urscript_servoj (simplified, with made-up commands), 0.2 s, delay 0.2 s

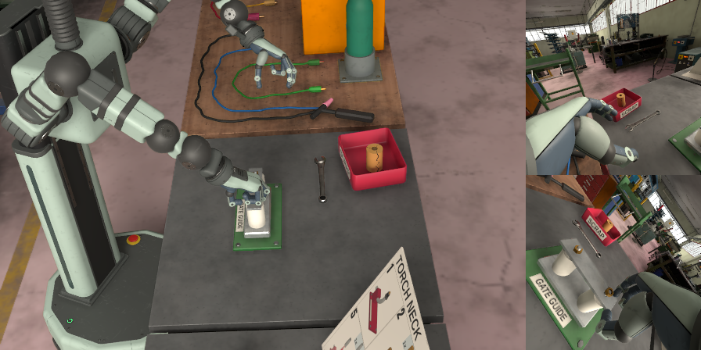R joints 140 12 5 91 -11 -19 -33, 601 -172 96, 0 0 -100, 85 53 0, 15, tips 14 21 90, 14 60 92, 5 37 62, -9 34 55. L joints 150 49 44 123 39 8 16, 525 156 188, 22 -60 -77, -93 -36 1, 60, tips 13 -3 104, 20 -75 106, 5 -76 106, -9 -34 55. Torso joints 641. Base. Camera 1236 -1261 1247, -36 67 -65, 91 41 -8
right: servoj([2.4411, 0.2067, 0.0913, 1.5833, -0.1849, -0.3325, -0.5719])
right: rq_move(207)
right: set_thumb([0.014, 0.021, 0.090])
right: set_index([0.014, 0.060, 0.092])
right: set_middle([0.005, 0.037, 0.062])
right: set_ring([-0.009, 0.034, 0.055])
left: servoj([2.6100, 0.8469, 0.7747, 2.1389, 0.6834, 0.1356, 0.2800])
left: rq_move(66)
left: set_thumb([0.013, -0.003, 0.104])
left: set_index([0.020, -0.075, 0.106])
left: set_middle([0.005, -0.076, 0.106])
left: set_ring([-0.009, -0.034, 0.055])
set_torso([0.641])
set_base([0.000, 0.000, 0.0000])

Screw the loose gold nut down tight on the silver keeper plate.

right: servoj([2.4383, 0.1684, 0.1230, 1.5904, -0.1659, -0.3116, -0.5324])
right: rq_move(211)
right: set_index([0.014, 0.057, 0.091])
right: set_middle([0.006, 0.037, 0.062])
left: servoj([2.6120, 0.8474, 0.7752, 2.1412, 0.6847, 0.1359, 0.2810])
left: set_index([0.019, -0.075, 0.105])
set_base([0.000, 0.000, -0.0009])
